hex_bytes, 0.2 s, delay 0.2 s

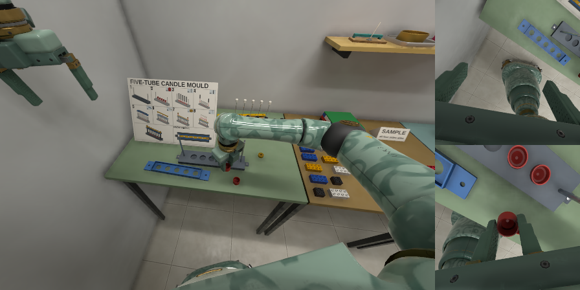R 38 491 331, 2 100 0, 78 -1 62, 28. L -361 177 313, -1 100 0, 98 1 21, 110. Base. Camera 1378, 0 74 67, 100 0 0

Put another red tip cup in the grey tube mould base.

9E5830856800800800C6F800800800800800800000800800800
